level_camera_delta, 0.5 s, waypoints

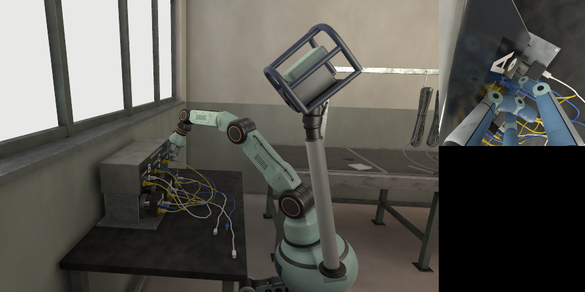R -259 423 1421, -41 91 4, 91 41 -9, 19, tips 0 28 102, 10 1 146, -14 4 149. Base. Camera 599, 1 24 97, 100 -3 0

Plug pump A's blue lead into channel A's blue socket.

R495499500501501501485t500500501i489501496m511498495 B500500500
